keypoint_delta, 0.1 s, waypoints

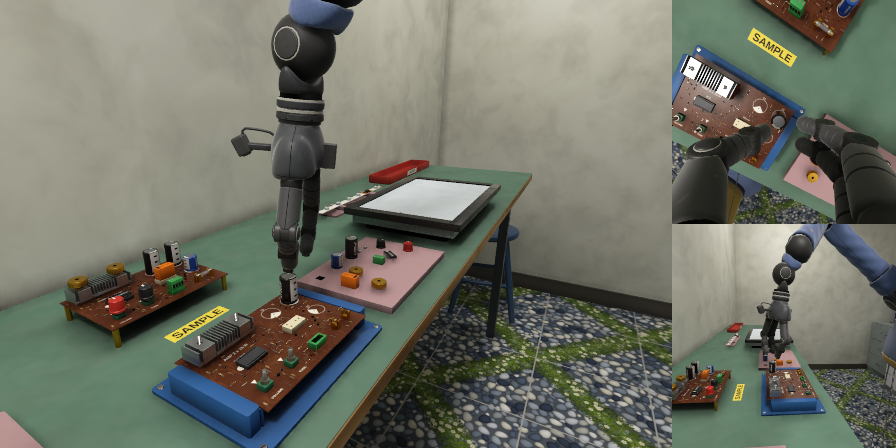R -64 205 520, -10 99 4, 8 -3 100, 31, tips 0 -27 176, 15 26 178, -15 26 178. Camera 311, 0 31 95, 100 1 0

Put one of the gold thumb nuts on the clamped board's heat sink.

R570506549431485530480497501t500500500i500500500m500500500
